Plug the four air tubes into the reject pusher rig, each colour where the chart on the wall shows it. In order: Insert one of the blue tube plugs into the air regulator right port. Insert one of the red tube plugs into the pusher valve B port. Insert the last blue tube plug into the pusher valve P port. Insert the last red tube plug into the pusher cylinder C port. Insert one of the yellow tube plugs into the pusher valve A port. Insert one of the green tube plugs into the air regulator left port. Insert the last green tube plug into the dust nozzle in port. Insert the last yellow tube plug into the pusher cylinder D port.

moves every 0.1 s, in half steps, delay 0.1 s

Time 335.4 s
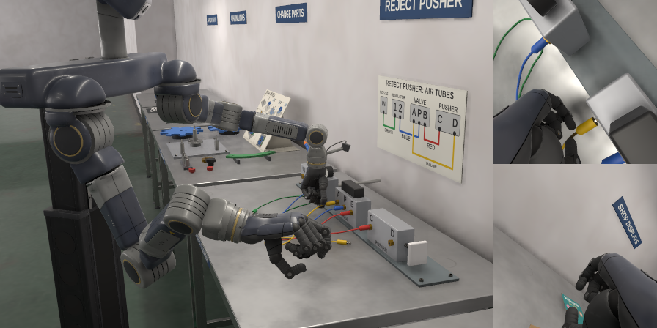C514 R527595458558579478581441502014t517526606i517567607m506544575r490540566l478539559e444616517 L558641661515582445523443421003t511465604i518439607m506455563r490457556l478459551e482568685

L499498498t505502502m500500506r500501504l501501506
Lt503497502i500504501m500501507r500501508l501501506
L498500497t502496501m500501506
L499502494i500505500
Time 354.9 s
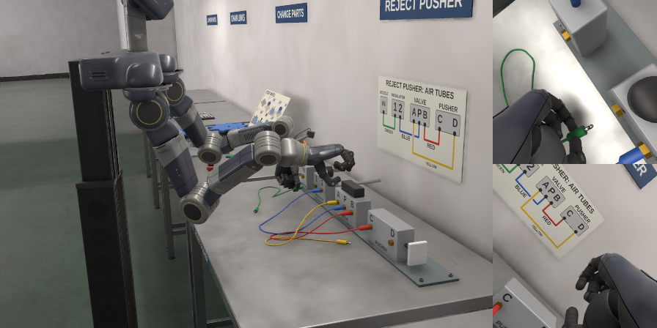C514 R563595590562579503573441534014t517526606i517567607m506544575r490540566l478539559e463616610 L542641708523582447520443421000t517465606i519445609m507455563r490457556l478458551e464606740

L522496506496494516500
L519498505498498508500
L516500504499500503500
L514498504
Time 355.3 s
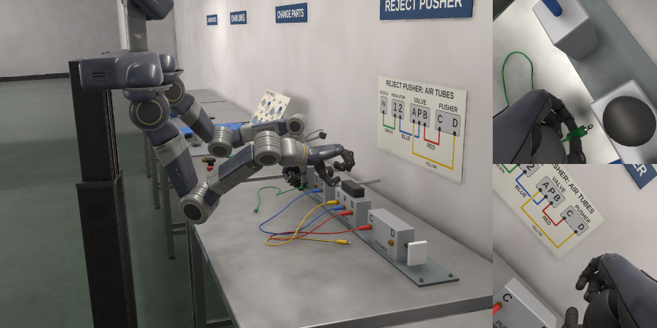C514 R563595590562579503573441534014t517526606i517567607m506544575r490540566l478539559e463616610 L547641709516582445528443423000t517465606i519445609m507455563r490457556l478458551e473601739

L511498503
L505500501
L501504502e503494505
L498504501
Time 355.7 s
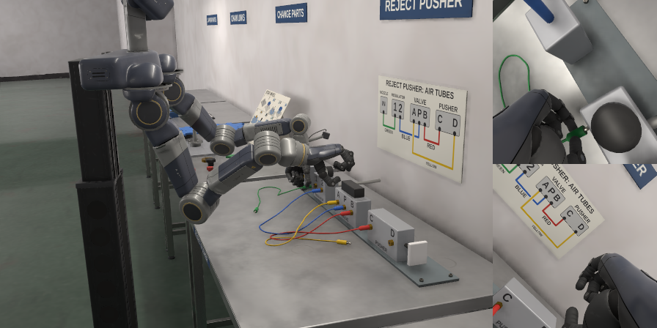C514 R563595590562579503573441534014t517526606i517567607m506544575r490540566l478539559e463616610 L549641710516582445528443423000t517465605i519445609m507455563r490457556l478458551e476599739

L498502501
L503500501
L505496501499498503500
L508494502498494504500
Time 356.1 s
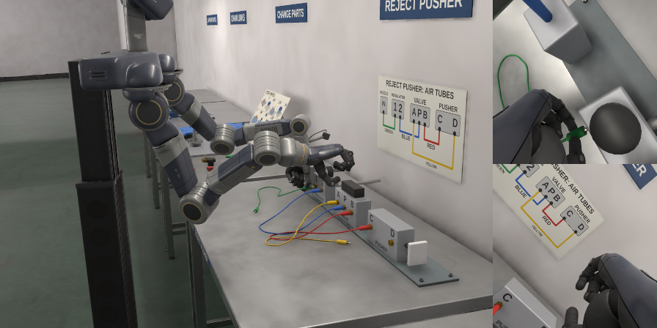C514 R563595590562579503573441534014t517526606i517567607m506544575r490540566l478539559e463616610 L550641710516582445529443423000t516464605i519444609m507455563r490457556l478458551e476598739

L508496502499494505500
L505496501499496503500
hold
hold
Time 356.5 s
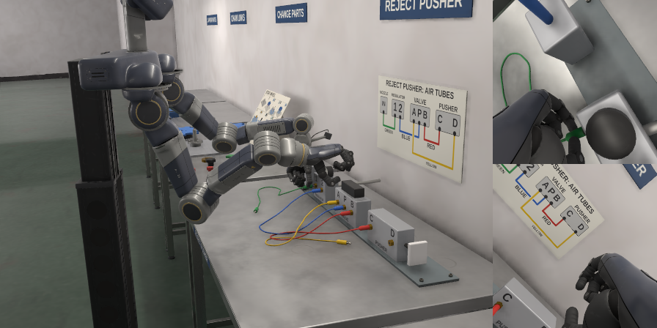C514 R563595590562579503573441534014t517526606i517567607m506544575r490540566l478539559e463616610 L550641710516582445533443424000t516464605i519444609m507455563r490457556l478458551e478597738

L511500503499494505500
L516498504498490508500
L520496507499488510500
L522498506497486511500
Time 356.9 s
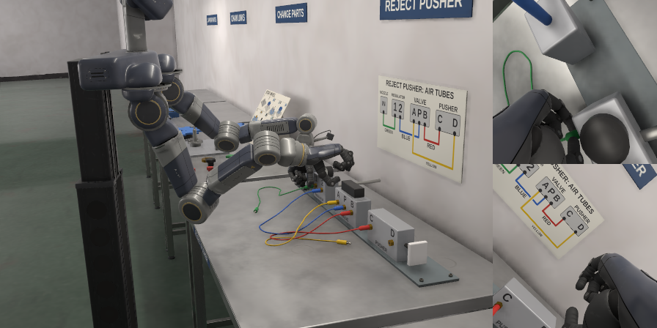C514 R563595590562579503573441534014t517526606i517567607m506544575r490540566l478539559e463616610 L552641710514582445539444427000t514464605i519444609m507455563r490457556l478458551e480595737

L525496507496486509500
L527496507498488508500
L526496506500498500500
L521496504501508490500
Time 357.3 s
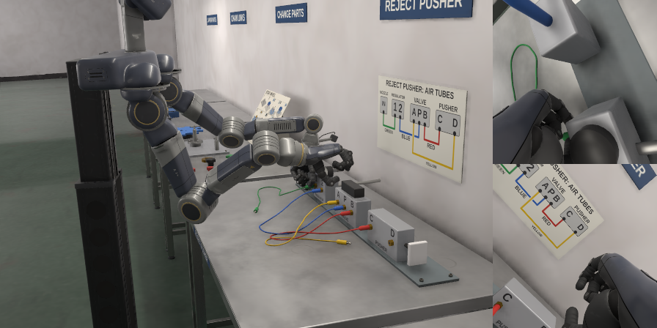C514 R563595590562579503573441534014t517526606i517567607m506544575r490540566l478539559e463616610 L553641711512583445550447432000t509463605i519444609m507455563r490457556l478458551e485591735

L515496503501508490500
hold
L514498504501502497500
hold
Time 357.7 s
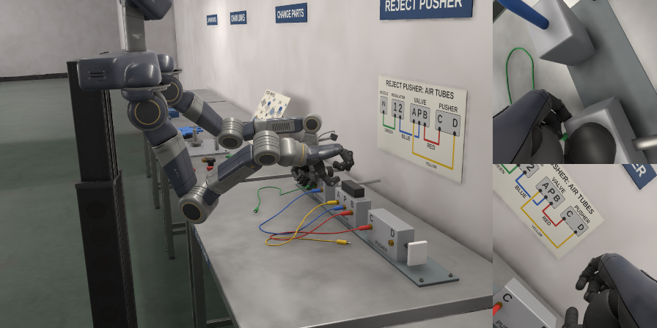C514 R563595590562579503573441534014t517526606i517567607m506544575r490540566l478539559e464616610 L554641711514582445545445430000t510463605i519444609m507455563r490457556l478458551e484592735

L513498502501502497500
L508498502501510490500
L501500502503518485500
L496500500504520484500
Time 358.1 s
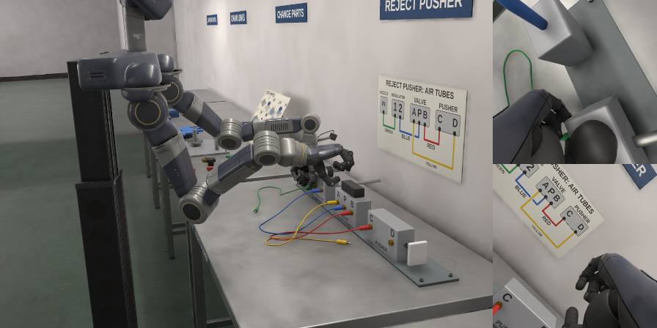C514 R563595590562579503573441534014t517526606i517567607m506544575r490540566l478539559e464616610 L554641711514582445540444427000t511463605i519444609m507455563r490457556l478458551e483593736

L490500499504518484500
L492500498503512489500
hold
hold
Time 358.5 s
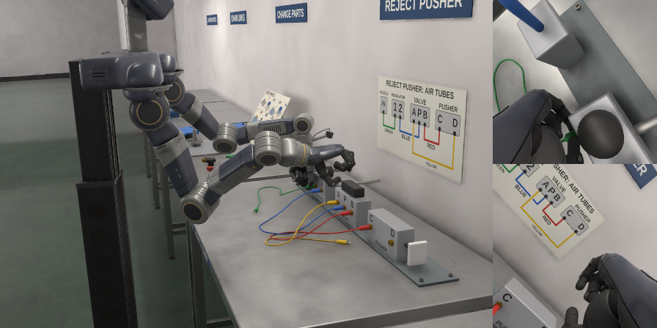C514 R564595590561579503574441534014t517526606i517567607m506544575r490540566l478539559e464616610 L553641711517582446527443422000t515464605i519444609m507455563r490457556l478458551e478597738

L497500499t504482489i505522485
L498498501t501493497i501508496
Lt500501500i500499500
Lt500502500i500498500
L493496500t500503499i500497499
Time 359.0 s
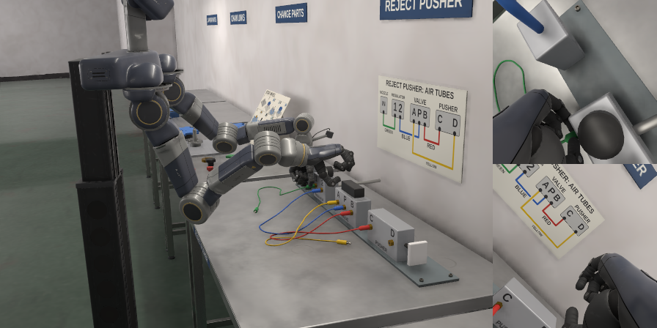C514 R563595590562579503573441534014t517526606i517567607m506544575r490540566l478539559e463616610 L553641711516582446527443422001t514465606i518443610m507455563r490457556l478458551e478597739

L488490503t501504499i500497499
L482482505t501508501i499491498m500501505r500502504l500502504
L476474507503504498500t502504501i499493499m500501506r500501504l500501503e488500516
L468468505513522490500t502501501i499496499m500500506r500502507l501502506e481502523
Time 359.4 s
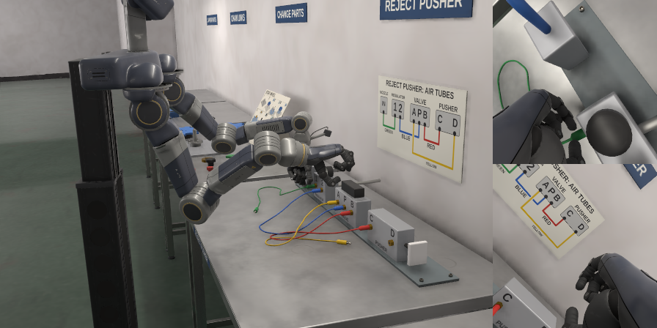C514 R563595590562579503573441534014t517526606i517567607m506544575r490540566l478539559e463616610 L551639711516582446527443422009t515470605i518438609m507455564r490458557l478459552e476598740

L461464500525538483500m499500506l500500503e472506523
L455466494530548480500t501499500i500501500m499500505r500500503l500500503e470506524
L452470488533556481500m500501504r500500502l500500502
L452474484532558484500m500500502r500500502
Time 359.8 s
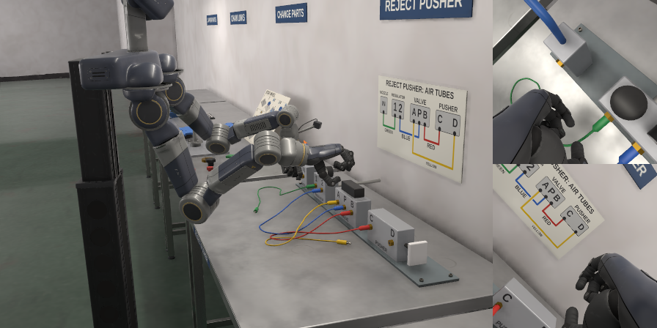C514 R563595590562579503573441534014t517526606i517567607m506544575r490540566l478539559e463616610 L543632712513589456499456410011t517471606i517434608m506456572r490459563l478460557e470599745

L451478479531558487500
L451484475530560488500m500500501r500500502l501500501e473492529
L450488473526562490500e473486534
L447492473526562492500e475486533
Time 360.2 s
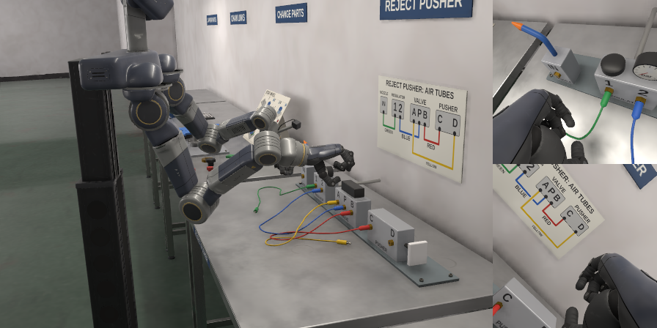C514 R563595590562579503573441534014t517526606i517567607m506544575r490540566l478539559e463616610 L532627708508596474454481414011t517471606i517435608m506456574r490459565l478460559e463599751

L448496470523564496500l500501501e478482534
L447500468520564498500e477478536
L447506468517564497500e475474537
L449514467515564498500e475468537
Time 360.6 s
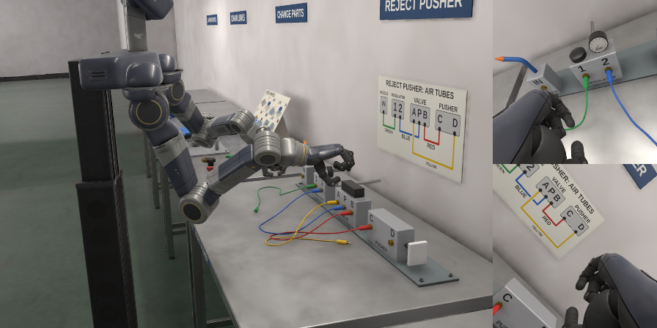C514 R563595590562579503573441534014t517526606i517567607m506544575r490540566l478539559e463616610 L520627703503599489417497444011t517471606i517435608m506457574r490459566l479461560e458595759

L449524467512564500500e477464536
L452536468510560501500e478464538
L456544472507556500500e479464533
L467550479503548501500e483466526
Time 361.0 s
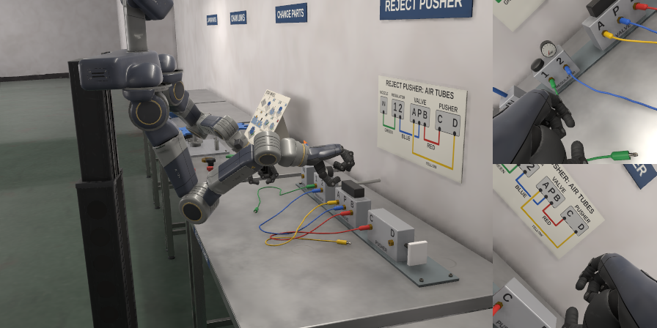C514 R563595590562579503573441534014t517526606i517567607m506544575r490540566l478539559e463616610 L508634695501600500400501496011t517471606i517435608m506457574r490459566l479461560e452586769

L479552487500536500500
L488548491498522501500
L495538496498510501500
L496520498
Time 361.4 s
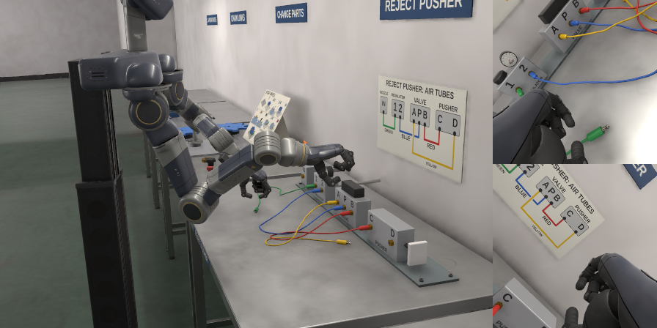C514 R563595590562579503573441534014t517526606i517567607m506544575r490540566l478539559e463616610 L504645692500600500402500520011t517471606i517435608m506457574r490459566l479461560e449583771

L497506499
hold
hold
L500508493
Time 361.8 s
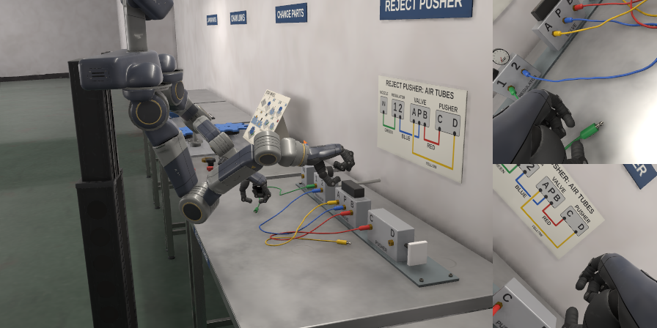C514 R563595590562579503573441534014t517526606i517567607m506544575r490540566l478539559e463616610 L504647692500600500402500520011t517471606i517435608m506457574r490459566l479461560e449584771

L504518486
L502524487
L501526490
L499522494
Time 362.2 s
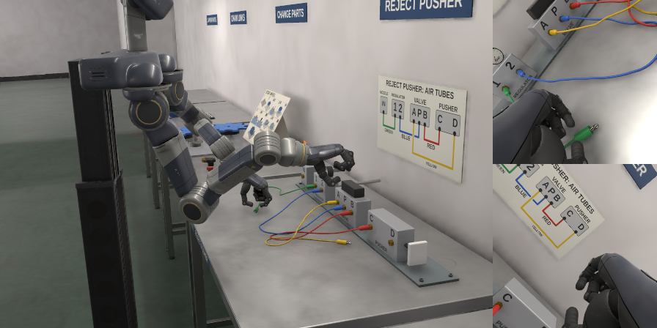C514 R563595590562579503573441534014t517526606i517567607m506544575r490540566l478539559e463616610 L504650690500600500402500520011t517471606i517435608m506457574r490459566l479461560e450586769

L497514499
L498506501
hold
hold
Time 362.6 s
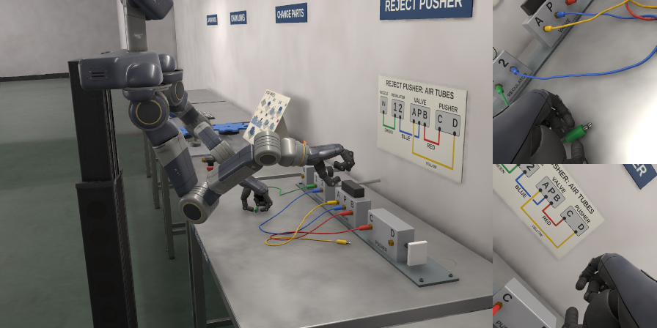C514 R563595590562579503573441534014t517526606i517567607m506544575r490540566l478539559e463616610 L505654690500600500402500520010t517471606i518435607m506457574r490459566l479461560e449588768

Lt501495500i501505500
hold
hold
Lt500498500i500504500
Li500504501
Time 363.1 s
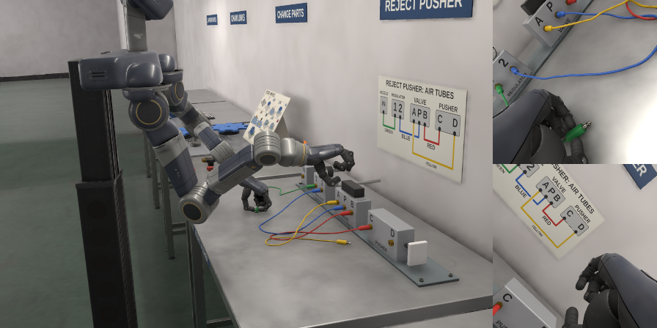C514 R563595590562579503573441534014t517526606i517567607m506544575r490540566l478539559e463616610 L505654690500600500402500520004t518467606i518439607m506457574r490459566l479461560e449588768

Li500502500
Lt501493496i502508496m500500499r500500498l500499499
Lt502483489i503516489m500500497r500500497l501500497
Lt503476484i505521484
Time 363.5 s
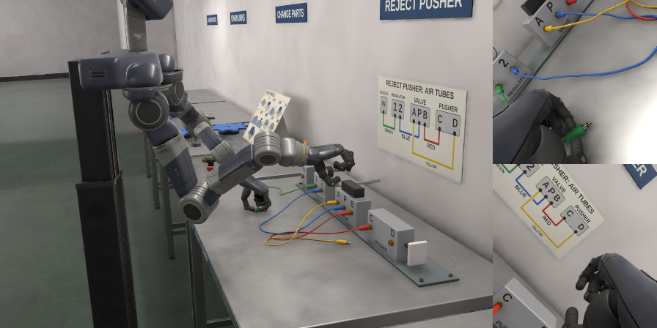C514 R563595590562579503573441534014t517526606i517567607m506544575r490540566l478539559e463616610 L505654690500600500402500520002t518466606i519442607m506457574r490459566l479461560e449588768

Lt503478485i504520485m500500497r500500497l501500497
Lt504477486i504522485m500500497r500500497l501500497
Lm500500497
Lm500500497r500500497l500500498
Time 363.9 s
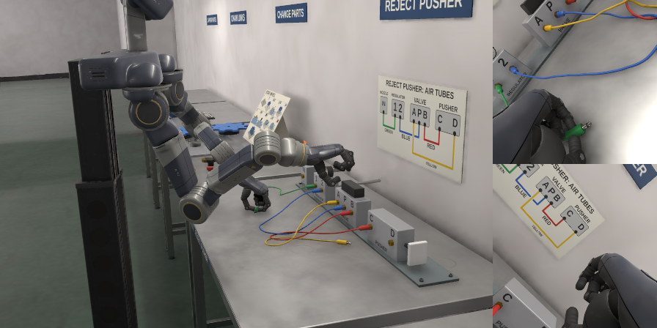C514 R563595590562579503573441534014t517526606i517567607m506544575r490540566l478539559e463616610 L505654690500600500402500520000t517463604i519443606m506457570r490460562l479461556e449588768

Li505523484m500500497l500500498
hold
L498492501m500500497r500499497l500499498
L500476504
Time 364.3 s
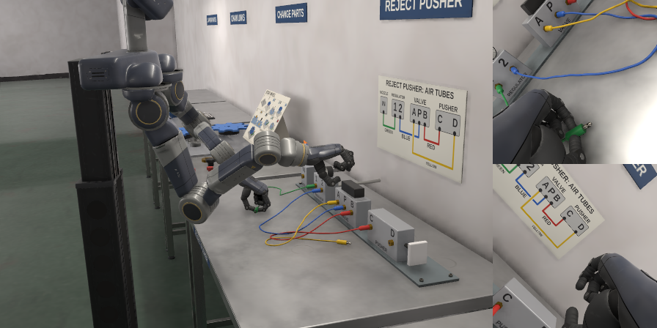C514 R563595590562579503573441534014t517526606i517567607m506544575r490540566l478539559e463616610 L505654690500600500402500520000t518463605i519443607m506457567r491460559l479461553e449588768

L503464512499490498500
L503462521494474494500i505523482m500499498r499499499l500499499e475502505
L505462532489462493500
L509462543484452493500
